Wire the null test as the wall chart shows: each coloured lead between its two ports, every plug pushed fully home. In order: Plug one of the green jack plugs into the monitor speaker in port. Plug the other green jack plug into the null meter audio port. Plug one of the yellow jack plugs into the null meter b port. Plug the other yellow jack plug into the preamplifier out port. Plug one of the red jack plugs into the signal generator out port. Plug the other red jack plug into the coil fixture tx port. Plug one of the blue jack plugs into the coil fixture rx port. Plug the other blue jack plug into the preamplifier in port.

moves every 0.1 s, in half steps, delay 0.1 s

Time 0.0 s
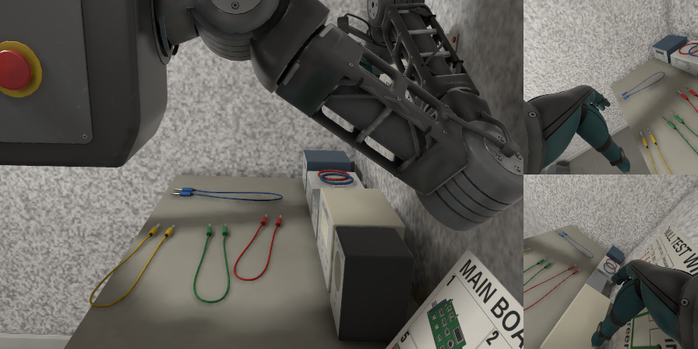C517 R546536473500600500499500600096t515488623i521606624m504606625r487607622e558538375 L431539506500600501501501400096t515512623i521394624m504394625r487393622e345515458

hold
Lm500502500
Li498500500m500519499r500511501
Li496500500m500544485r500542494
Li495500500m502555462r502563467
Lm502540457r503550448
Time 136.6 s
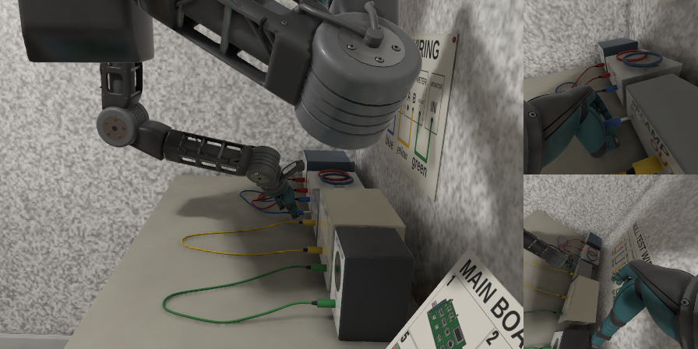C517 R530507452512599492537503593096t515488623i521606624m504606625r487607622e519511360 L524617539542591502502501400003t518467607i518442609m507455564r490458557e415554525

Le508498519
hold
hold
hold
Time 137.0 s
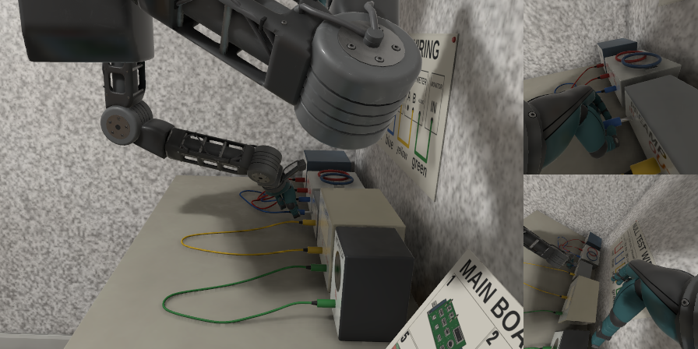C517 R530507452512599492537503593096t515488623i521606624m504606625r487607622e519511360 L524617540542591501502501400003t518467607i518442609m507455564r490458557e416554527

Lt500496498i501506497m500500501
L504498499t501493496i502508495
L508500500i502509495m500500499
L512500500t501491496i502510495r500499499
L512500500
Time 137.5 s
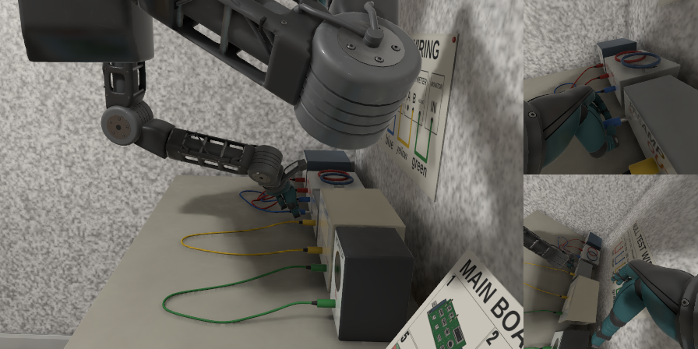C517 R530507452512599492537503593096t515488623i521606624m504606625r487607622e519511360 L525618540542591501502500400003t518466606i519442608m507455564r490457557e417554527

L514498499t501490495i502512494
L518496499t502488495i502513493
L520496498t502487493i502515491
L522496498t503485492i501516490
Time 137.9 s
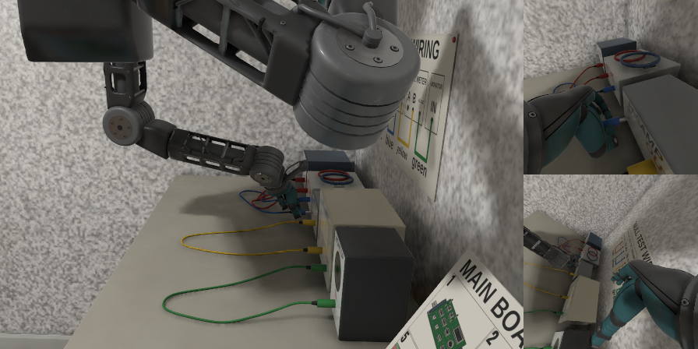C517 R530507452512599492537503593096t515488623i521606624m504606625r487607622e519511360 L526618540542591502503500400002t516466605i521442608m507455563r490457556e418554526

L520498500t504484491i502518488
L518498501t504483491
L520498500
L523496502
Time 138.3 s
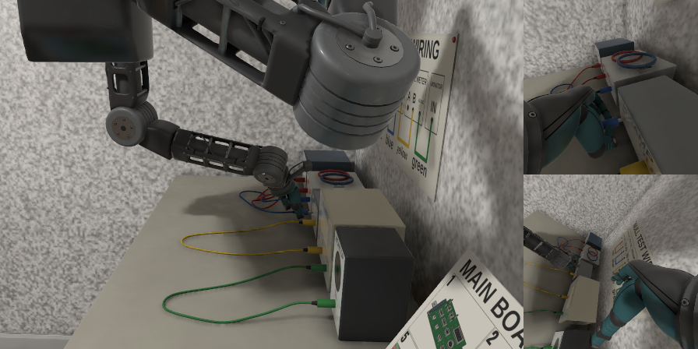C517 R530507452512599492537503593096t515488623i521606624m504606625r487607622e519511360 L528618539542591501503500400001t515465605i518443607m507455563r490457556e420554526

L525496501
L529494501500500498500
L531492500
L535492500
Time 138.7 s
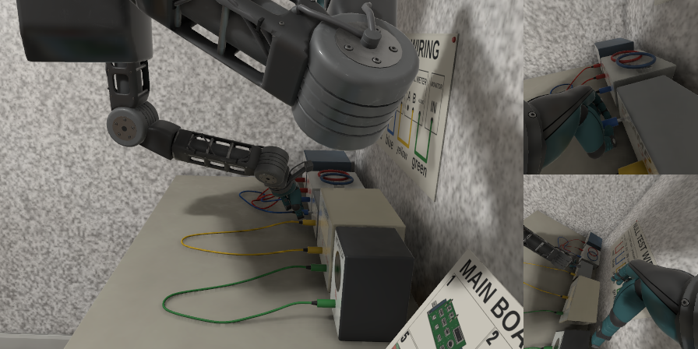C517 R529507452512599492537503593096t515488623i521606624m504606625r487607622e519511360 L528618539541591502503500400001t514465605i518443607m507455563r490457556e421554526

L538492499499502496500
L538490499
L536490499
hold
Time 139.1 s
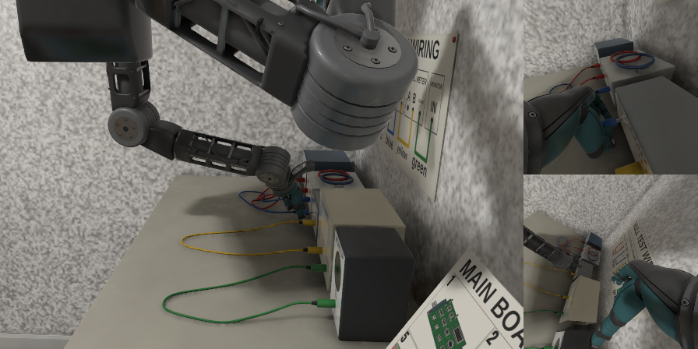C517 R529507452512599492537503593096t515488623i521606624m504606625r487607622e519511360 L530617539543590501503500400001t514465605i518442608m507455563r490457556e422555525

L524494499500500498500
hold
hold
L506496501t505487494i503514492e502500510
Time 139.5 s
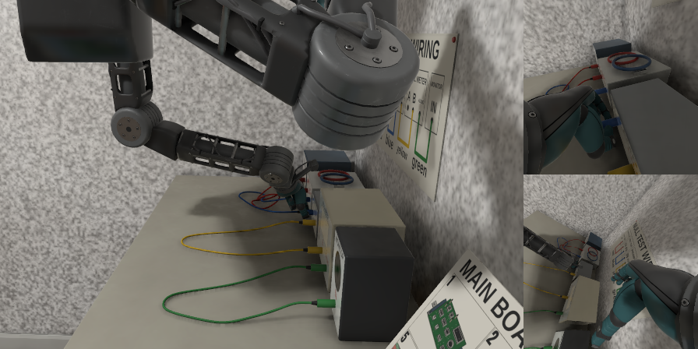C517 R529507452512599492537503593096t515488623i521606624m504606625r487607622e519511360 L531617539543590502504500400001t514465605i518442608m507455563r490457556e423555525

L498500502t502496498i501505498e495498517
L498500500t500501500i500499500e498496521
Lt500503500i500498500e501496518
L500498502t499505499i499496499
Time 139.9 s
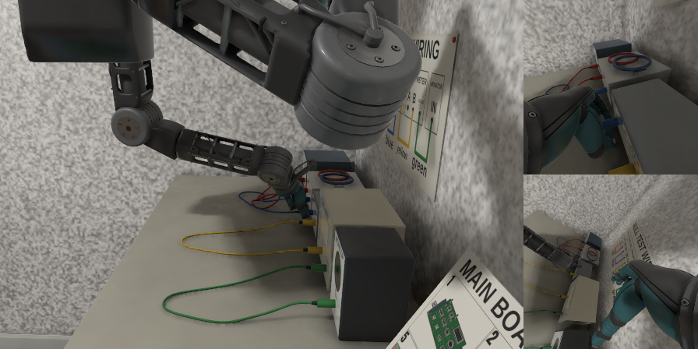C517 R530507452512599492537503593096t515488623i521606624m504606625r487607622e519511360 L531617539544590501503500400003t514466606i518440609m507455563r490457556e423554529

L498496502t501502500i500498499m500501503r500501502
L494488501t501508500i499491499m500501504r500502504
L488480500t500515504i498483501m500501507r500502506
L480466500t500512503m500500506r500502506
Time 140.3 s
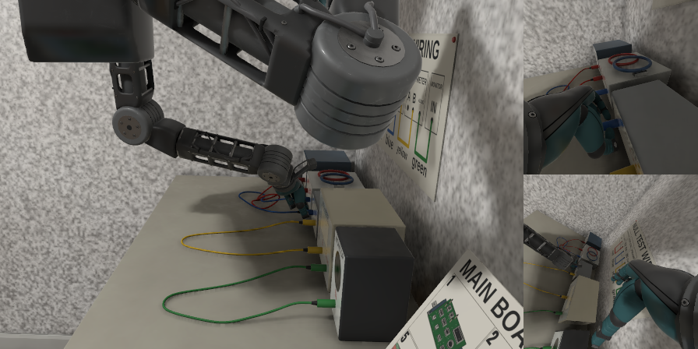C517 R530507452512599492537503593096t515488623i521606624m504606625r487607622e519511360 L530615539543590501503500400018t514477606i517430608m507456568r490459560e421554529

L472454501t501509502m500500506r500501505
L460442502e457492518
L449436500r500500502
L441432501m500500501
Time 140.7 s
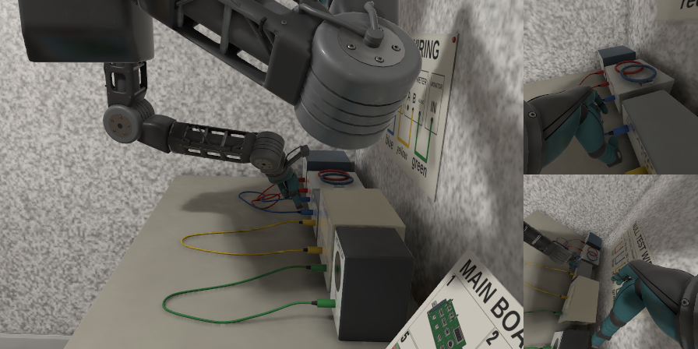C517 R530507452512599492537503593096t515488623i521606624m504606625r487607622e519511360 L523605539543590501503500400031t515485608i516421609m507456573r490460565e412552532

L439434499
L443438501
L447448500e452482517
L460460502
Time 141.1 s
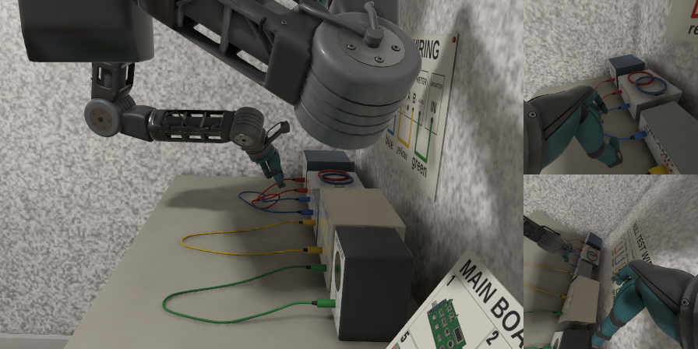C517 R530507452512599492537503593096t515488623i521606624m504606625r487607622e519511360 L511592539543590501503500400032t515485608i516421609m507456574r490460566e400549535

L470472502
L484484501
hold
hold
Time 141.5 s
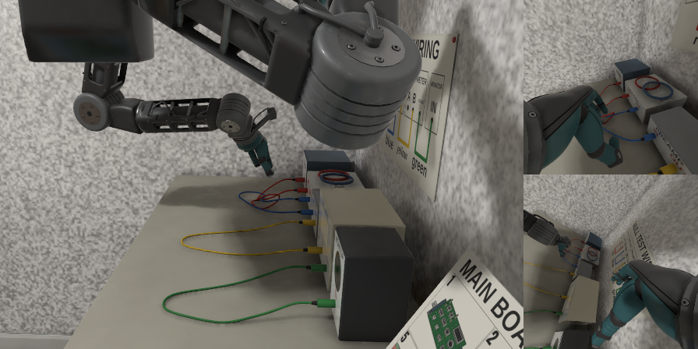C517 R530507452512599492537503593096t515488623i521606624m504606625r487607622e519511360 L505587540543590501503500400032t515485608i516421609m507456574r490460566e397547537

hold
hold
hold
hold
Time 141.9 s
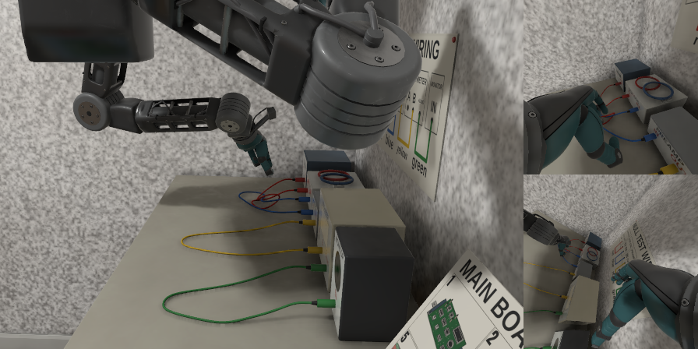C517 R530507452512599492537503593096t515488623i521606624m504606625r487607622e519511360 L506587540543590501503500400032t515485608i516421609m507456574r490460566e397547537

hold
hold
hold
hold
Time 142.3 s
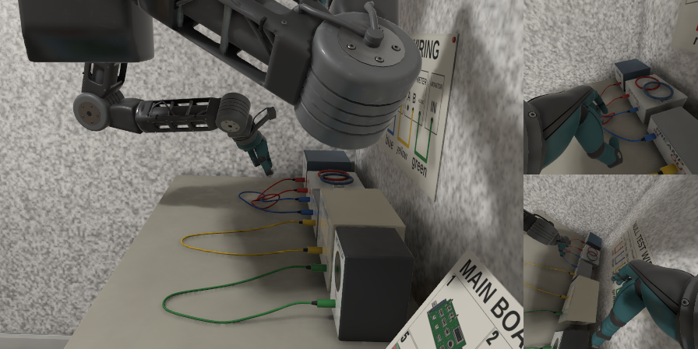C517 R530507452512599492537503593096t515488623i521606624m504606625r487607622e519511360 L506587540543590501503500400032t515485608i516421609m507456574r490460566e397547537

done
